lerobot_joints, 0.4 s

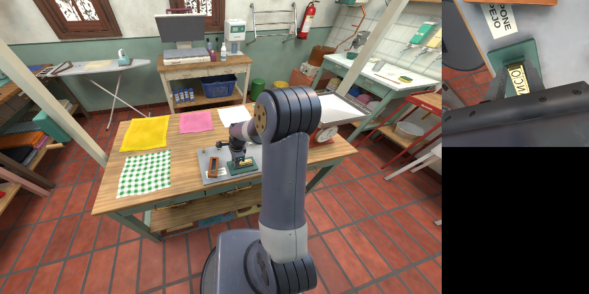R joints -14 39 93 0 49 -93, 485 106 65, 0 0 -100, 95 30 0, 33. Torso joints 534. Base. Camera 20 158 699, 67 3 -74, 5 -100 0
{"j1.pos": -14.0, "j2.pos": 38.6, "j3.pos": 92.6, "j4.pos": -0.3, "j5.pos": 48.6, "j6.pos": -93.3, "grip.pos": 30, "t1.pos": 534.5, "forward.pos": 0.0, "left.pos": 0.0, "turn_left.pos": 0.0}

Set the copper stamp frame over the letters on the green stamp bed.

{"j1.pos": -18.0, "j2.pos": 36.7, "j3.pos": 90.7, "j4.pos": -0.6, "j5.pos": 52.4, "j6.pos": -107.7, "grip.pos": 62, "t1.pos": 534.5, "forward.pos": 0.0, "left.pos": 0.0, "turn_left.pos": 0.0}
